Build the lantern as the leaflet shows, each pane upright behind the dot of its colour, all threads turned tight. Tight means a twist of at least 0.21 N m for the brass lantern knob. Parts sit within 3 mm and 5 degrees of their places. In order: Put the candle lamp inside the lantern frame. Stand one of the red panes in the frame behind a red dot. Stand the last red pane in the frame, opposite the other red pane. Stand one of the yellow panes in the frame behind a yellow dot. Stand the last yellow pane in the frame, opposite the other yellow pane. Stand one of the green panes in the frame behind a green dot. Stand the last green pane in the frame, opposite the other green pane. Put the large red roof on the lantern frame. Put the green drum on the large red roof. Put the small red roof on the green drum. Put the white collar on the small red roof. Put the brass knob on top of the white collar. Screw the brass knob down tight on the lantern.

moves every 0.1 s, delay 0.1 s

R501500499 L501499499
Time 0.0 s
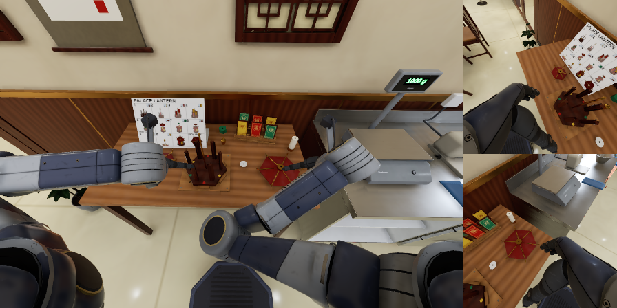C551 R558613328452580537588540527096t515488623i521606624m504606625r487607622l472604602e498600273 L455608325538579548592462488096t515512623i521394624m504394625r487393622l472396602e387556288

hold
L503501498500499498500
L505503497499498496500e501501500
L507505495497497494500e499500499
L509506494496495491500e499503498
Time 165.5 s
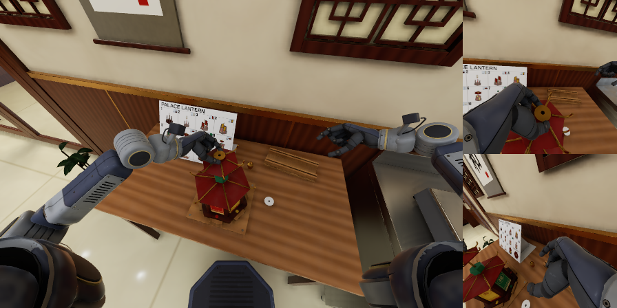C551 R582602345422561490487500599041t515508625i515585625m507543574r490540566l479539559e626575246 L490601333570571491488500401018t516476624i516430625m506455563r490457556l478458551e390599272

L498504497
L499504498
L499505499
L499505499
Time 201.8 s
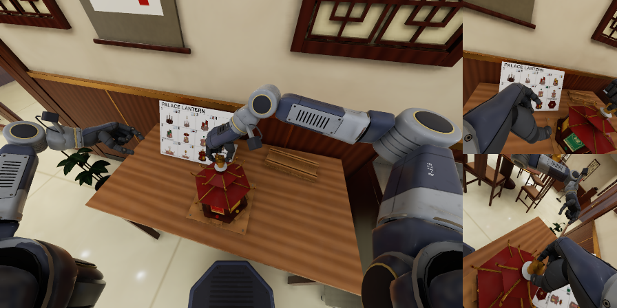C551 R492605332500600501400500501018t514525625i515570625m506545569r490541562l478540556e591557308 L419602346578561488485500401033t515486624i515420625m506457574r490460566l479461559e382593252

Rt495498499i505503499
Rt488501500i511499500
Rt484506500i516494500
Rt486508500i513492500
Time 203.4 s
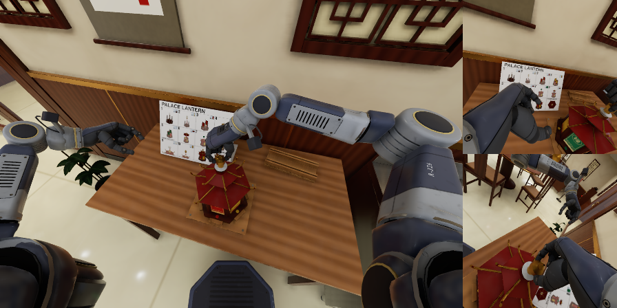C551 R492605332500600501400499501014t510527625i518567625m506545569r490541562l478540556e591557308 L419602346578561488485500401033t515486624i515420625m506457574r490460566l479461559e382593252

Rt504500500i497501500
Rt502498500i499503500
Rt501496500i499505500
Rt498497500i502503500
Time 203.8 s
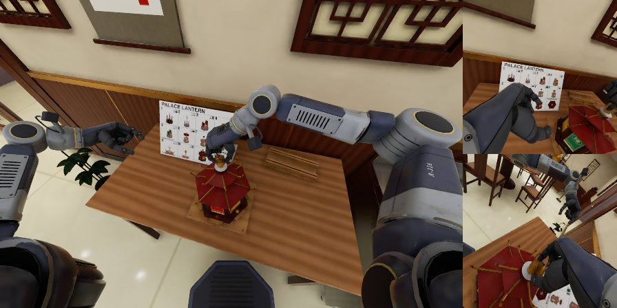C551 R492605332499600501400499501019t514524625i515571625m506545569r490541562l478540556e591557308 L419602346578561488485500401033t515486624i515420625m506457574r490460566l479461559e382593252

Rt491500500i509501500
Rt485505500i515496500
Rt484508500i515492500
R501500499t491509499i509491499
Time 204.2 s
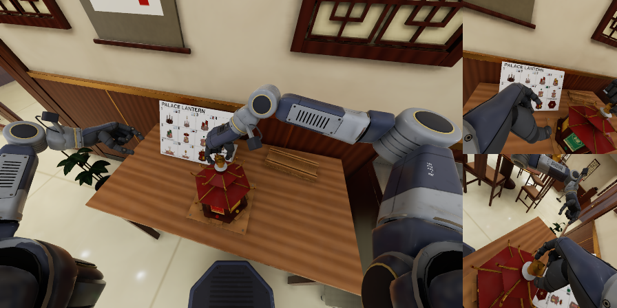C551 R492605332500600501400500501015t499526625i530568625m506545569r490541562l478540556e591557308 L419602346578561488485500401033t515486624i515420625m506457574r490460566l479461559e382594252

Rt501510500i500490499
Rt508512499i494488497
Rt510512499i492488497
Rt511508500i494491498
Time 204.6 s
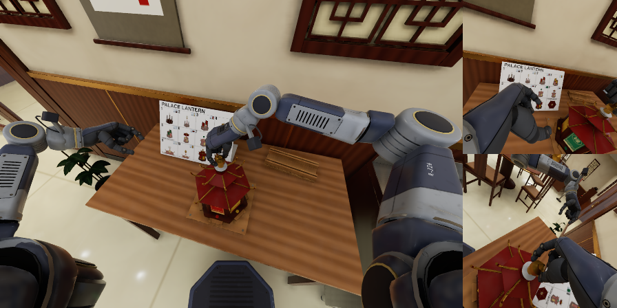C551 R492605332500600501400500501004t498534624i531561625m506545569r490541562l478540556e591557308 L419602346578561488485500401033t515486624i515420625m506457574r490460566l479461559e382594253

Rt511507499i494492497
Rt512507499i494492497
Rt512507498i493492496
Rt512507497i493492496
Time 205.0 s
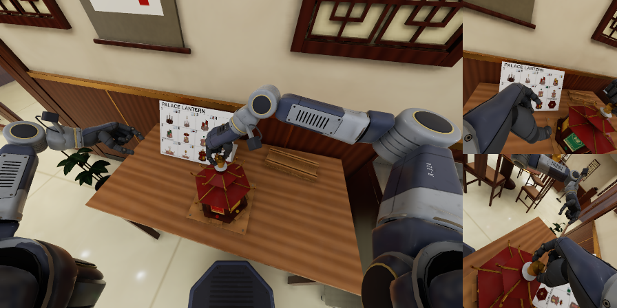C551 R492605332499600501400499501008t503531625i527563625m506545569r490541562l478540556e591558308 L419602346578561488485500401033t515486624i515420625m506457574r490460566l479461559e382593253

Rt512509497i492491496
Rt512510497i493490497
Rt510512497i494489497
hold
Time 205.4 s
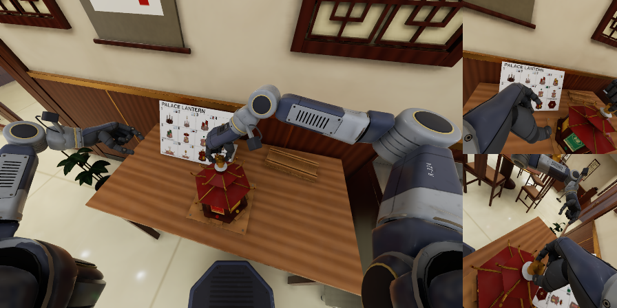C551 R492605332500600501400500501014t513527625i517567625m506545569r490541562l478540556e591557308 L419602346578561488485500401033t515486624i515420625m506457574r490460566l479461559e382593252

Rt502498500i498502500
Rt500496500i499505500
Rt499496500i501505500
Rt494498500i506502500
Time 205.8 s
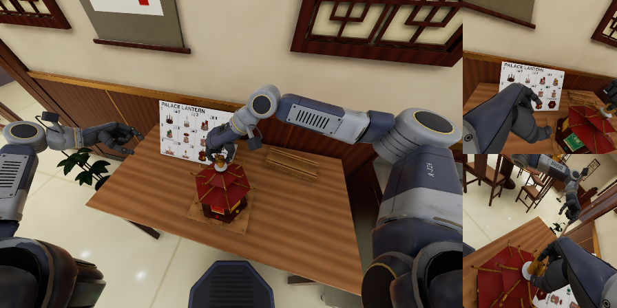C551 R492605332500600501400500501020t514523625i515572625m506545569r490541562l478540556e591557308 L419602346578561488485500401033t515486624i515420625m506457574r490460566l479461559e382593252

Rt487502500i512497500
Rt484507500i515493500
Rt488509499i512491499
Rt497510499i504491499
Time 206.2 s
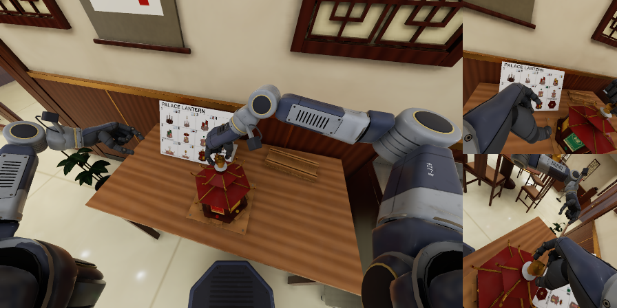C551 R492605332500600501400500501013t497528625i532566625m506545569r490541562l478540556e591557308 L419602346578561488485500401033t515486624i515420625m506457574r490460566l479461559e382594252

Rt505512499i496489498
Rt510513499i493488497
Rt511508500i494491498
Rt511507500
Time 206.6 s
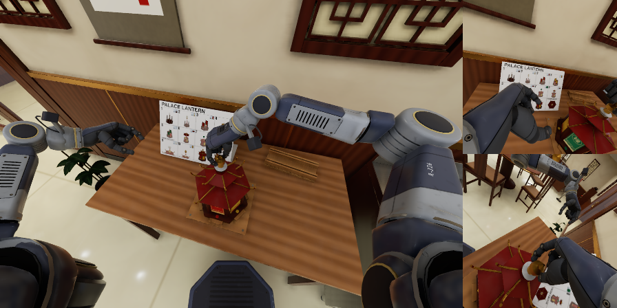C551 R492605332500600501400500501004t499534624i531561625m506545569r490541562l478540556e591557308 L419602346578561488485500401033t515486624i515420625m506457574r490460566l479461559e382593253

Rt511507499i493492497
Rt512507498i493492496
Rt513508498i492492496
Rt513509497i492491496
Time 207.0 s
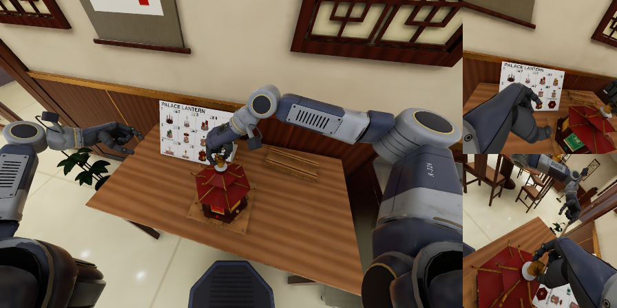C551 R492605332500600501400500501010t504529625i526564625m506545569r490541562l478540556e591557308 L419602346578561488485500401033t515486624i515420625m506457574r490460566l479461559e382593252

Rt513511497i493491497
Rt512512497i494490497
Ri496489497
Rt504500500i496501500
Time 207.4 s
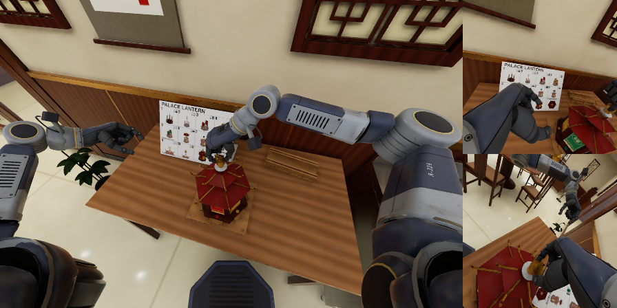C551 R492605332499600501400499501015t512526625i516567625m506545569r490541562l478540556e591557308 L419602346578561488485500401033t515486624i515420625m506457574r490460566l479461559e382593252

Rt502497500i498504500
Rt502496499i500505499
Rt498497499i504503499
Rt490501500i511500500
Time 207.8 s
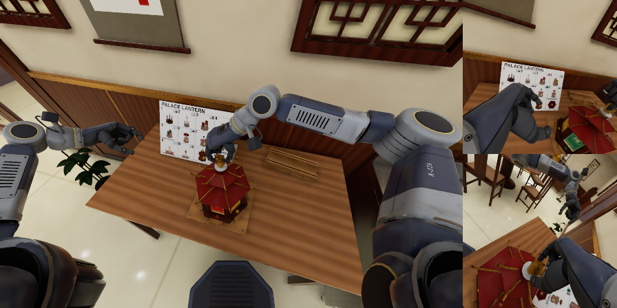C551 R492605332500600501400500501021t514522624i516572624m506545569r490541562l478540556e591557308 L419602346578561488485500401033t515486624i515420625m506457574r490460566l479461559e382594253

Rt484505500i515495500
Rt485509500i514492500
Rt493509500i507491500
Rt502511500i498490499
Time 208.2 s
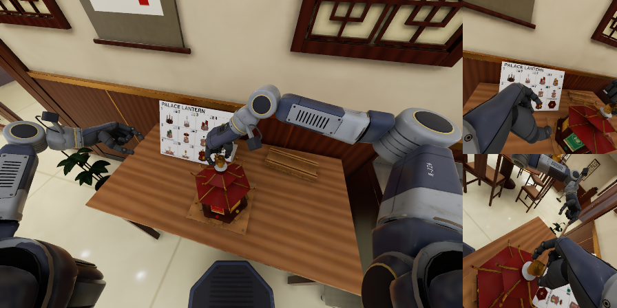C551 R492605332500600501400500501010t496529625i533564625m506545569r490541562l478540556e591557308 L419602346578561488485500401033t515486624i515420625m506457574r490460566l479461559e382594252

Rt509513499i493488497
Rt510512499i493488497
Rt511507500i494491498
Rt511507499i494492497
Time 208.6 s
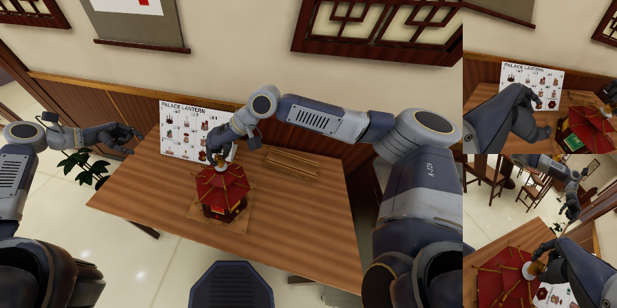C551 R492605332499600501400499501005t499534625i530561625m506545569r490541562l478540556e591557308 L419602346578561488485500401033t515486624i515420625m506457574r490460566l479461559e382593252

Rt512507499i493492497
Rt511507498i493492496
Rt512508497i493492496
Rt513509497i493491496
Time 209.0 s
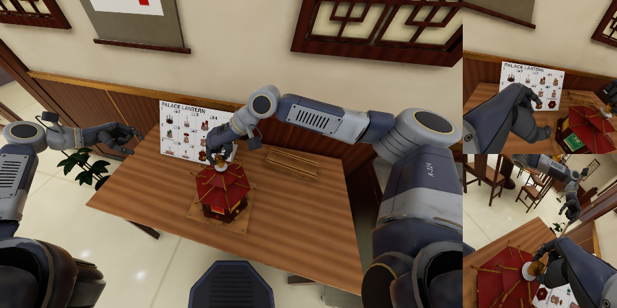C551 R492605332500600501400500501011t505529625i524565625m506545569r490541562l478540556e591558308 L419602346578561488485500401033t515486624i515420625m506457574r490460566l479461559e382594252

Rt512511497i493490497
Rt510512497i495489497
Rt508513496i497488497
Rt502498499i498502500
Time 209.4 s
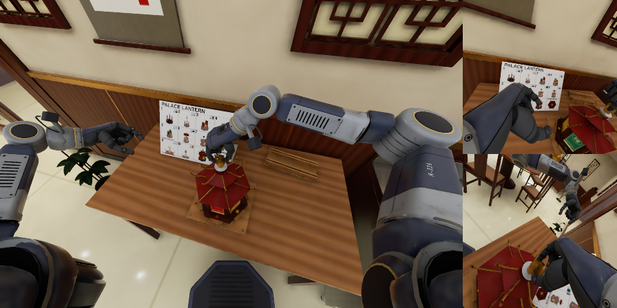C551 R492605332500600501400500501015t514526625i516568625m506545569r490541562l478540556e591557308 L419602346578561488485500401033t515486624i515420625m506457574r490460566l479461559e382593252

Rt500495499i499505500
Rt498496500i502505500
Rt492499500i508502500
Rt486504500i514497500
